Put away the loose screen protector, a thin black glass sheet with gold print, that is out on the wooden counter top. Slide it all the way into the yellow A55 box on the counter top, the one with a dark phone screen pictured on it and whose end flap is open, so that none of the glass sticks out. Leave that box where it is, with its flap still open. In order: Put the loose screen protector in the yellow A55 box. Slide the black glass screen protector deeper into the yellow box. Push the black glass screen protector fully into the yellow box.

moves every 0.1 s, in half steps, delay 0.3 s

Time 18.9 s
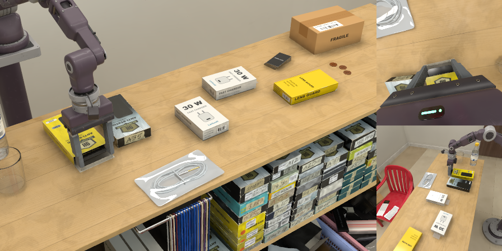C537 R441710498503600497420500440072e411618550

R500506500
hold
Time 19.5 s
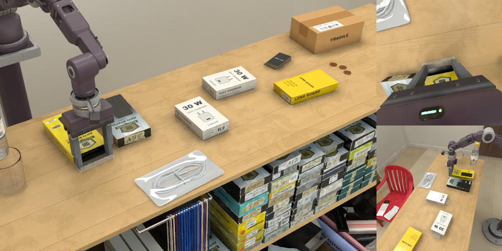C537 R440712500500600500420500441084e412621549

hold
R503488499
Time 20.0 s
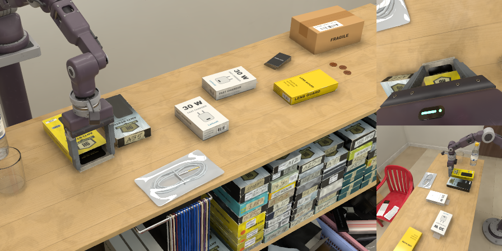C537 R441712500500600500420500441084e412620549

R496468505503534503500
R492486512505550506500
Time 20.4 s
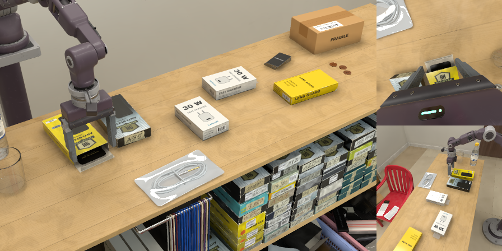C537 R441704500499600501413500450110e411618550

R488506517506564508500
R488504517503564509500
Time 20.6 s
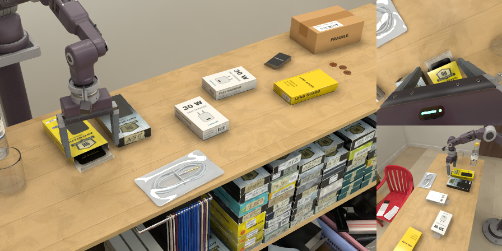C537 R439704501498600503405499468110e412618551

R489504515503562509500
R487502515503562511500
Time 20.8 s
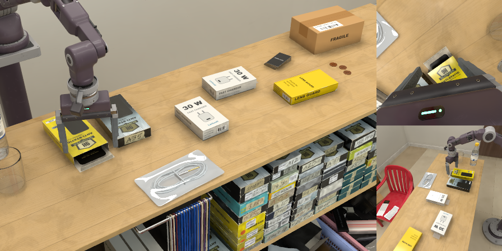C537 R438704503496600506401496490110e413619551

R487502515503562511500
R488504517502564513500
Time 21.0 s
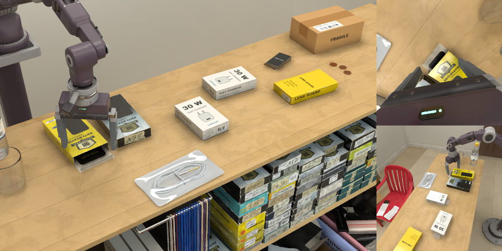C537 R437705504495600508400494507110e413619551

R488504517502564513500
R489504515500562513500
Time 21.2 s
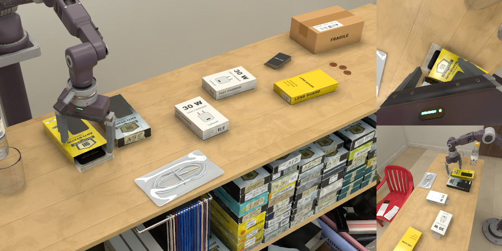C537 R436705505493599510404490528110e414620552

R489506515500556513500
R489508513500548513500
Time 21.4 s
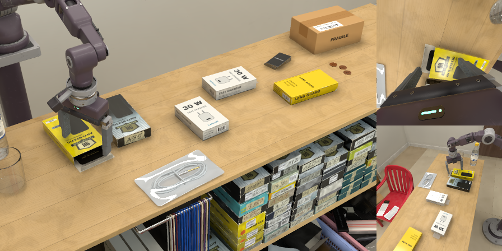C537 R435705507490599513416485553110e416621552

R493514510500532508500
R496520505501516504500
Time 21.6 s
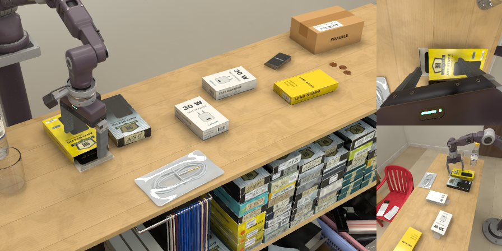C537 R434706509489598515430482569110e416621553

R499520502
R500516500
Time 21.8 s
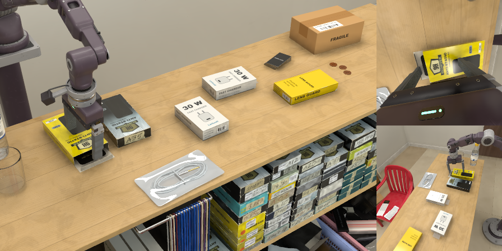C537 R433706510488598516438480576110e417622553

hold
hold
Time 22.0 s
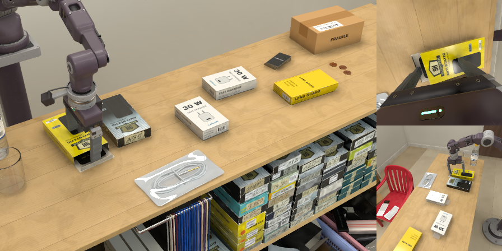C537 R433709510488598517442479579110e417624552

hold
R500500500505500504500
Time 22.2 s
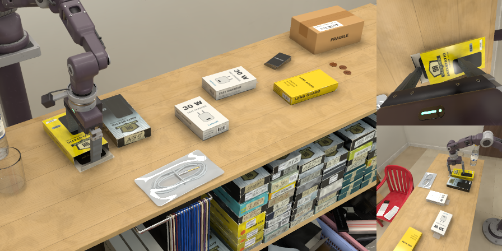C537 R433709510487598518442478578110e417624552

R500492500510500507500
R501494498510500507500
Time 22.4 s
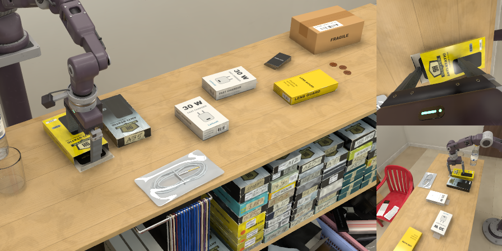C537 R433709510487597518442478578110e417624552

R501500498508498507500
hold
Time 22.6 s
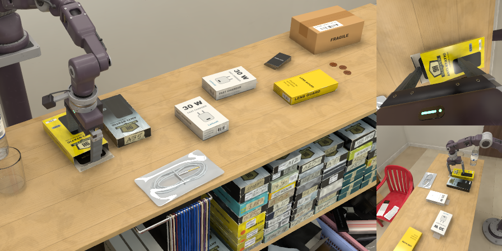C537 R433709510484596522443473578110e417628550

hold
hold
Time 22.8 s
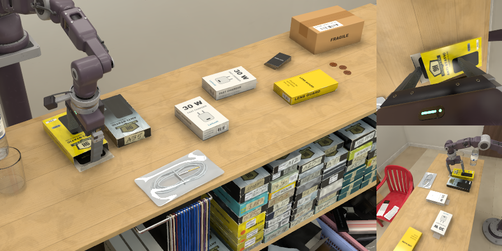C537 R433708510482595524443470577109e417632548

R500500500
R499496502
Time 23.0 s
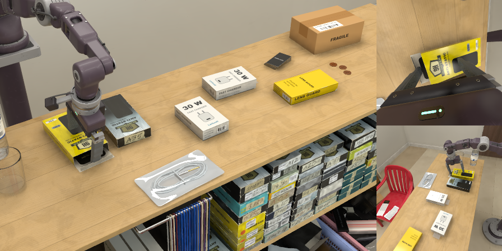C537 R433708510482595525443469576109e417633548

R496496505504500501500
R493496508505500504500
R489496513508500507500
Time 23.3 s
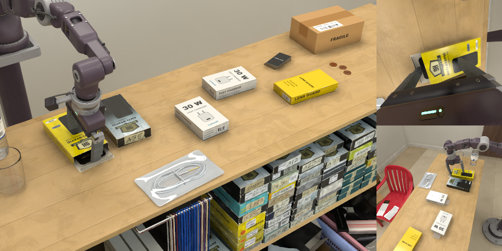C537 R433708510482595525443469576110e417633548

R488494517508500507500
R489494515507500504500
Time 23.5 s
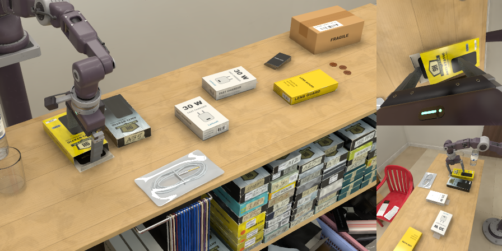C537 R432708511481594526444467576110e417634548

R490496512505500504500
R494498506503500503500
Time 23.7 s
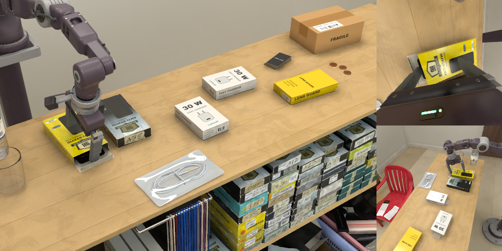C537 R431707512479594528444465575110e417634548

hold
hold
